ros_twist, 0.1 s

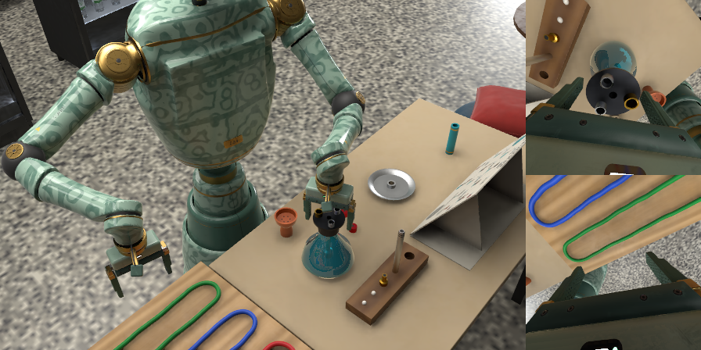R 415 -390 213, 0 0 -100, 0 -100 0, 110. L 472 97 174, 0 1 -100, -81 -59 0, 102. Base. Camera 1249 -501 1213, -66 35 -67, 52 85 -6

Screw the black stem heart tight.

right_twist: {linear: {x: 0.000, y: 0.000, z: 0.000}, angular: {x: 0.00, y: 0.00, z: 0.00}}
right_gripper: {position: 0.110}
left_twist: {linear: {x: -0.002, y: -0.003, z: -0.002}, angular: {x: 0.00, y: 0.00, z: 0.00}}
left_gripper: {position: 0.064}
cmd_vel: {linear: {x: 0.000, y: 0.000}, angular: {z: 0.00}}
